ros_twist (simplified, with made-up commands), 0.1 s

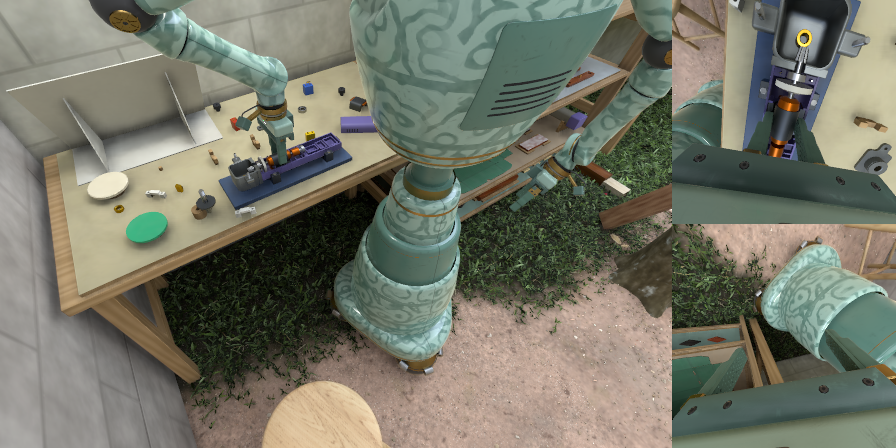R -23 -343 643, 11 44 -89, -53 78 32, 110. L 207 333 839, 0 3 -100, 97 23 0, 31. Base. Camera -512 427 1408, 60 -21 -77, -34 -94 -1

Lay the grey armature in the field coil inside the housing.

right_twist: {linear: {x: 0.000, y: 0.000, z: 0.000}, angular: {x: 0.00, y: 0.00, z: 0.00}}
right_gripper: {position: 0.110}
left_twist: {linear: {x: 0.001, y: -0.001, z: -0.016}, angular: {x: 0.00, y: 0.00, z: 0.00}}
left_gripper: {position: 0.023}
cmd_vel: {linear: {x: 0.000, y: 0.000}, angular: {z: 0.00}}
